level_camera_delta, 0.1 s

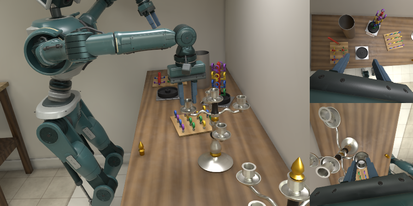R 70 387 853, 0 100 0, -99 0 -16, 28. L -19 253 1536, 40 91 -12, -29 0 -96, 68. Base. Camera 1439, -4 41 91, 100 10 0

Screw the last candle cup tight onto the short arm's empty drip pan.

R499500501501553500472 L500500500
